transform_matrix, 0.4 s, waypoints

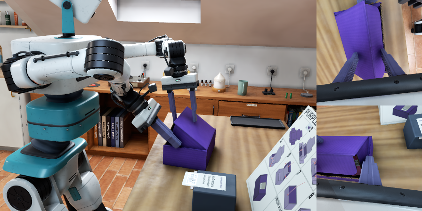R 466 -31 929, 71 12 -69, -5 -97 -22, 0. L 470 106 974, 17 -1 -98, -98 6 -17, 64. Base. Camera 635 -1014 1350, -22 93 -28, 97 24 2
right matrix: 0.702 -0.055 0.710 0.466 -0.196 -0.973 0.119 -0.031 0.685 -0.223 -0.694 0.929; gripper: 0.000
left matrix: -0.063 -0.983 0.172 0.470 -0.998 0.063 -0.010 0.106 -0.001 -0.173 -0.985 0.974; gripper: 0.064
base: 0.000 0.000 0.000

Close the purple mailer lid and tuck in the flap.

right matrix: 0.718 -0.060 0.693 0.465 -0.192 -0.975 0.115 -0.031 0.669 -0.215 -0.712 0.917
left matrix: -0.063 -0.967 0.245 0.472 -0.998 0.061 -0.017 0.106 0.002 -0.245 -0.969 0.952
